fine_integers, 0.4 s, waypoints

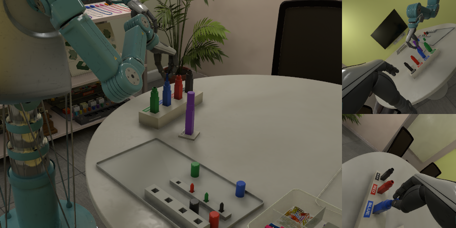R 468 -215 168, 4 -7 -100, 98 -20 6, 2, tips 15 37 124, 22 55 126, 4 54 125. L 592 103 234, 4 -26 -97, -17 95 -26, 96, tips 15 12 123, 21 -106 124, 4 -106 125. Base. Camera -444 -1375 747, 56 69 -45, 78 -62 2
46814,-21548,16758,23716,19332,-199,219,1532,3746,12415,2153,5527,12581,424,5402,12486,59153,10289,23380,-2653,30835,-4090,9600,1518,1200,12309,2118,-10565,12424,410,-10619,12530,0,0,0

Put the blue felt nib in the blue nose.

46801,-21578,18025,23723,19350,-221,1268,1525,3156,12408,2121,6252,12528,421,6172,12463,59170,10281,23385,-2652,30835,-4088,9600,1518,1200,12309,2118,-10565,12424,410,-10618,12530,17,7,0
